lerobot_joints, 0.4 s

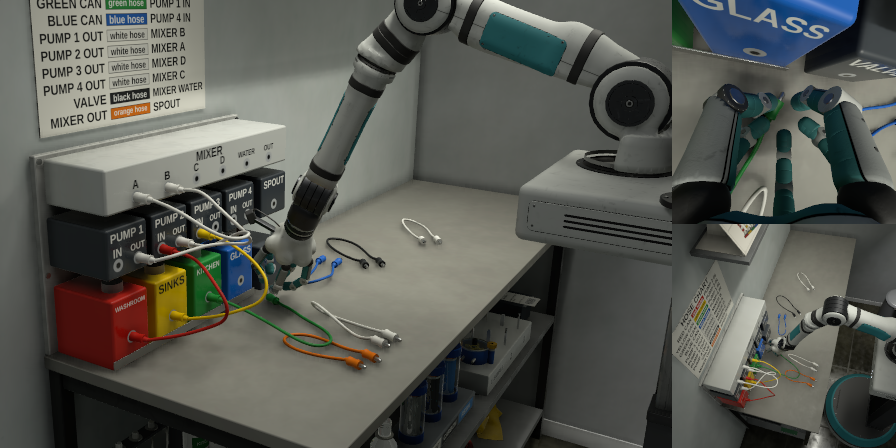R joints -3 63 92 74 -15 58, 719 -25 58, 48 -22 -85, -63 -76 -16, 33, tips 0 -25 146, 24 -7 147, 14 20 146, -14 20 146, -23 -8 147. Torso joints 878. Base. Camera -118 1256 641, 46 -84 -29, -87 -49 3
{"j1.pos": -3.2, "j2.pos": 62.7, "j3.pos": 92.4, "j4.pos": 74.3, "j5.pos": -14.9, "j6.pos": 58.3, "grip.pos": 21, "thumb_x.pos": 0.0, "thumb_y.pos": -24.6, "thumb_z.pos": 146.4, "index_x.pos": 23.6, "index_y.pos": -7.3, "index_z.pos": 146.7, "middle_x.pos": 14.1, "middle_y.pos": 19.6, "middle_z.pos": 146.3, "ring_x.pos": -14.3, "ring_y.pos": 19.6, "ring_z.pos": 146.2, "little_x.pos": -23.1, "little_y.pos": -7.5, "little_z.pos": 146.8, "t1.pos": 878.3, "forward.pos": 0.0, "left.pos": 0.0, "turn_left.pos": 0.0}

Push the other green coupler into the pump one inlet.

{"j1.pos": -3.5, "j2.pos": 68.0, "j3.pos": 88.7, "j4.pos": 68.3, "j5.pos": -15.4, "j6.pos": 64.8, "grip.pos": 21, "thumb_x.pos": 0.0, "thumb_y.pos": -24.7, "thumb_z.pos": 146.4, "index_x.pos": 23.7, "index_y.pos": -7.2, "index_z.pos": 146.7, "middle_x.pos": 14.2, "middle_y.pos": 20.3, "middle_z.pos": 146.5, "ring_x.pos": -14.5, "ring_y.pos": 19.6, "ring_z.pos": 146.2, "little_x.pos": -22.8, "little_y.pos": -7.7, "little_z.pos": 146.2, "t1.pos": 878.3, "forward.pos": 0.1, "left.pos": -0.1, "turn_left.pos": 0.0}
